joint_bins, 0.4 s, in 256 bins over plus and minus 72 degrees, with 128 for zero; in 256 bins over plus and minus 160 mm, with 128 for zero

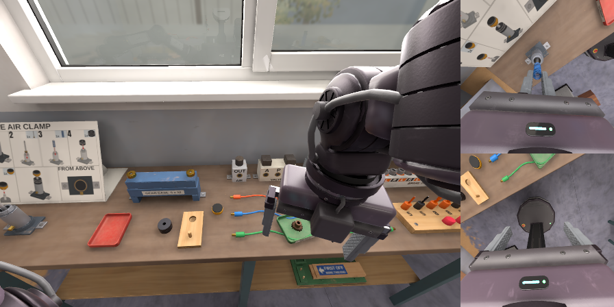R joints 164 23 -114 124 -54 60 -163, 304 -40 282, 0 0 -100, 0 -100 0, 110. L joints -16 127 -45 50 -61 67 34, 236 779 205, 0 0 -100, -41 -91 1, 17. Torso joints 644. Base. Camera 136 30 550, 76 24 -60, 31 -95 0

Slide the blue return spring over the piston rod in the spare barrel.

128 128 128 128 128 128 128 255 133 122 131 132 129 117 130 28 128 128 128 128
